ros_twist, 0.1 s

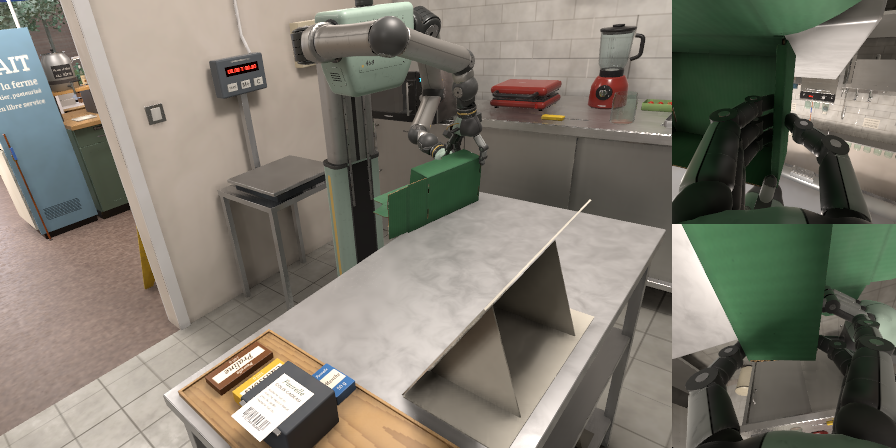R 413 121 1015, -5 18 -98, -100 0 5, 73, tips 0 -49 145, 23 81 144, 0 42 147, -23 78 145. L 387 131 943, 95 -17 -25, 18 98 -1, 5, tips 0 9 145, 23 -15 147, 0 -14 147, -23 -14 146. Base. Camera 1393 -991 1516, -78 45 -44, 55 83 -11

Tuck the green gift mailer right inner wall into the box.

right_twist: {linear: {x: 0.000, y: 0.000, z: 0.000}, angular: {x: 0.00, y: 0.00, z: 0.00}}
right_gripper: {position: 0.045}
right_thumb: {thumb_x: 0.000, thumb_y: 0.013, thumb_z: 0.000}
right_index: {index_x: 0.000, index_y: 0.000, index_z: 0.000}
right_middle: {middle_x: 0.000, middle_y: 0.000, middle_z: 0.000}
right_ring: {ring_x: 0.000, ring_y: 0.000, ring_z: 0.000}
left_twist: {linear: {x: 0.000, y: 0.000, z: 0.000}, angular: {x: 0.00, y: 0.00, z: 0.00}}
left_gripper: {position: 0.000}
left_thumb: {thumb_x: 0.000, thumb_y: 0.000, thumb_z: 0.000}
left_index: {index_x: 0.000, index_y: 0.000, index_z: 0.000}
left_middle: {middle_x: 0.000, middle_y: 0.000, middle_z: 0.000}
left_ring: {ring_x: 0.000, ring_y: 0.000, ring_z: 0.000}
cmd_vel: {linear: {x: 0.000, y: 0.000}, angular: {z: 0.00}}
